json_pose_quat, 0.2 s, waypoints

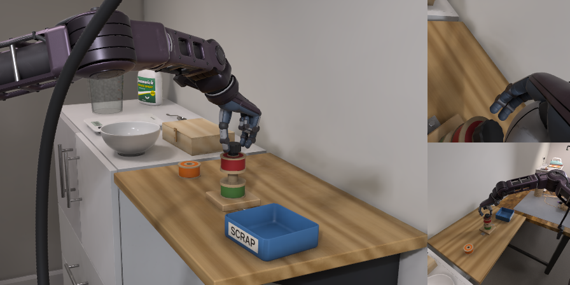R 610 -97 121, 0 0 -100, 91 41 0, 40, tips 9 8 104, 20 60 105, 5 61 105, -8 34 47, -19 34 43. Base. Camera 227 -1186 439, 28 92 -26, 96 -29 0
{"arm": {"position": [0.610, -0.097, 0.121], "rotation": [0.000, 0.542, 0.840, 0.000], "gripper": 0.040, "thumb": [0.009, 0.008, 0.104], "index": [0.020, 0.060, 0.105], "middle": [0.005, 0.061, 0.105], "ring": [-0.008, 0.034, 0.047], "little": [-0.019, 0.034, 0.043]}, "base": [0.000, 0.000, 0.000]}

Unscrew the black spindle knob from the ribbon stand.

{"arm": {"position": [0.612, -0.096, 0.121], "rotation": [0.000, 0.542, 0.840, 0.001], "gripper": 0.025, "thumb": [0.009, 0.016, 0.104], "index": [0.020, 0.061, 0.105], "little": [-0.018, 0.034, 0.043]}}
